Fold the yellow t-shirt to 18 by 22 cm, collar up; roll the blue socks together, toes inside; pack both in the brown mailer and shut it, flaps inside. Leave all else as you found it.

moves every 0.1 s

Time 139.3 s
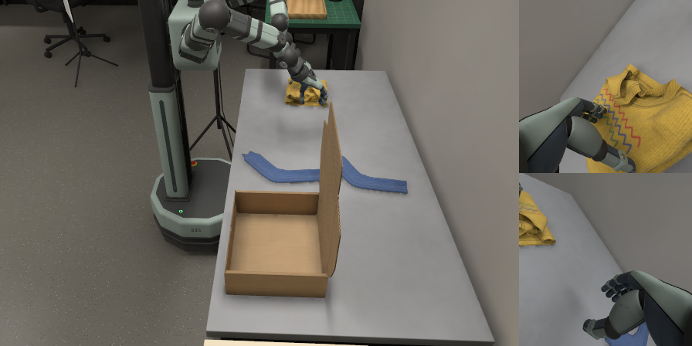C539 R548694596500600500599500513050t512508604i518570605m503570605r489571602e467610569 L546717676492600500400492500080t513507604i518414605m503415605r489414603e517629728

L499502487
L500500485
L501500485
L501499485
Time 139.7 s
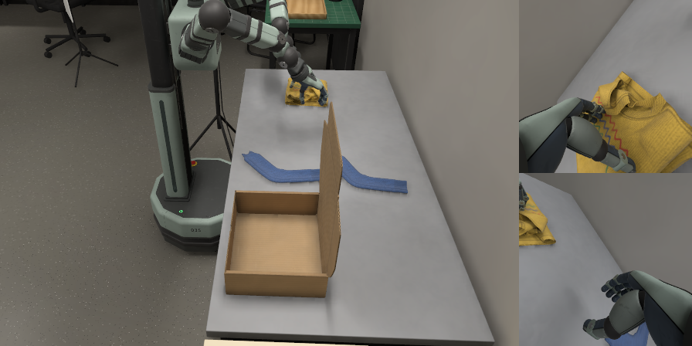C539 R548694596500600500599500513050t512508604i518570605m503570605r489571602e467610569 L547718668492600500400492500080t513507604i518414605m503415605r489414603e517631722

L502499484500500500500
L502500484e500507485
L503500483e500508485
L504500483
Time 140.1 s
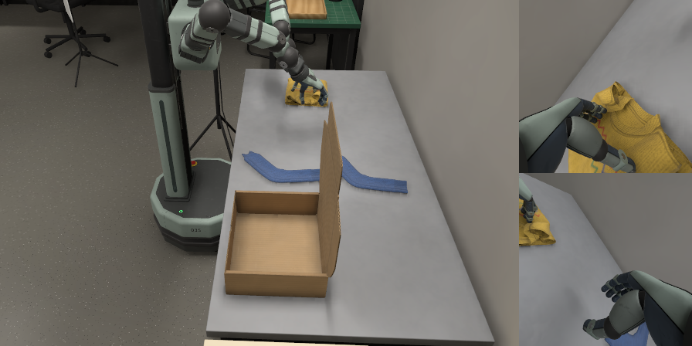C539 R548694596500600500599500513050t512508604i518570605m503570605r489571602e467610569 L548718660491600500400491499080t513507604i518414605m503415605r489414603e517633715

L505500483
L505500483
L505500483
L504500481
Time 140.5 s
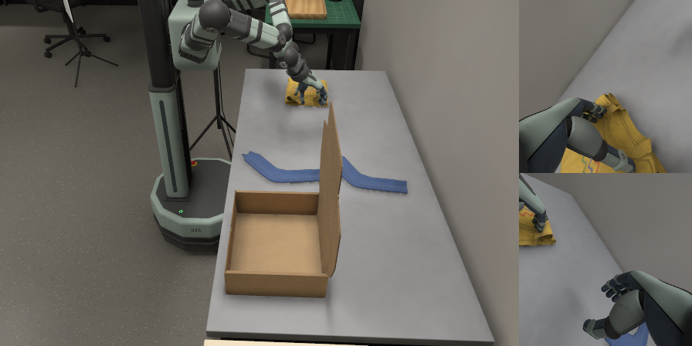C539 R548694596500600500599500513050t512508604i518570605m503570605r489571602e467610569 L550718654491600500400491499080t513507604i518414605m503415605r489414603e516634708

L503500479
L502500478
L502499480
L501497488500502498500
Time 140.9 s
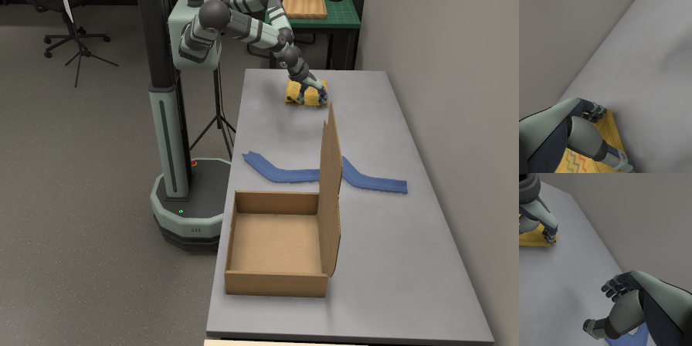C539 R548694596500600500599500513050t512508604i518570605m503570605r489571602e467609569 L552718643491600500400491500080t513507604i518414605m503415605r489414603e513637699

L500493496500504497500
L499485501499506496500
L499479504499507495500
L498478505499507495500
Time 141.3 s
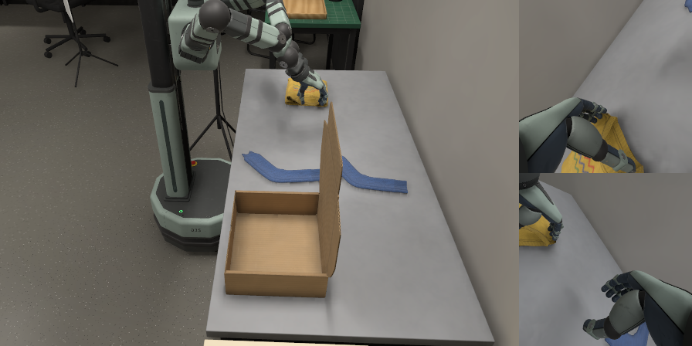C539 R548694596500600500599500513050t512508604i518570605m503570605r489571602e468609569 L552712643498600500400498509080t513507604i518414605m503415605r489414603e512633701

L498481506500506497500
L499485508500503498500
L499487509
L498488512
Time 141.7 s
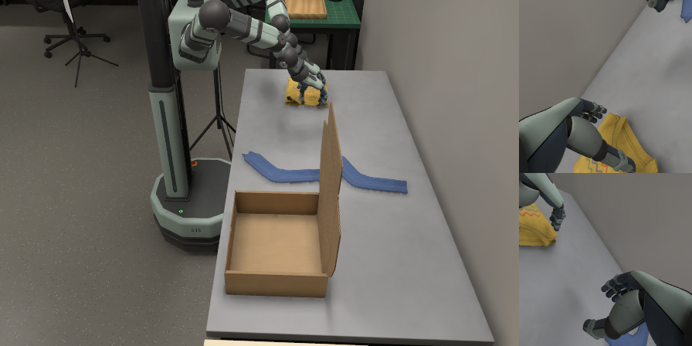C539 R548694596500600500599500513050t512508604i518570605m503570605r489571602e468609569 L552706646500600500401500513080t513507604i518414605m503415605r489414603e512627706

L498489514e503495515
L498490516
L498491518
L498492519
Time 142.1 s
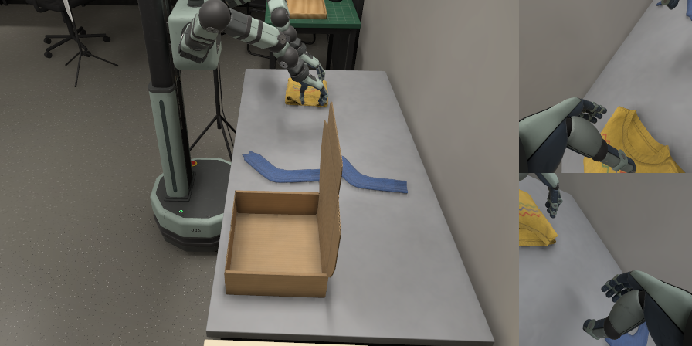C539 R548694596500600500599500513050t512508604i518570605m503570605r489571602e468609569 L552702652501600500401501513080t513507604i518414605m503415605r489414603e513624713

L497493520
L497495521
L498496521
L498497522
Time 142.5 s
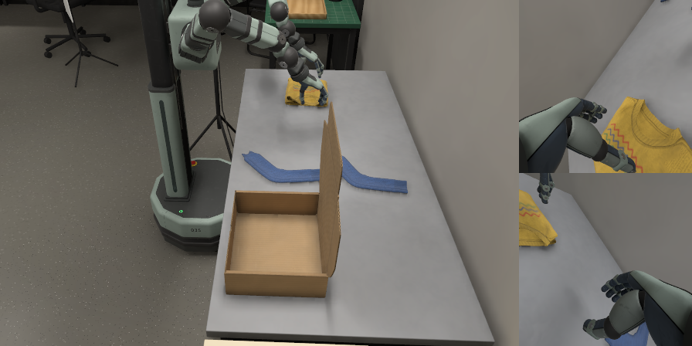C539 R548694596500600500599500513050t512508604i518570605m503570605r489571602e468609569 L551700662501600500401501513080t513507604i518414605m503415605r489414603e513621721

L497498521
L497498513
hold
hold
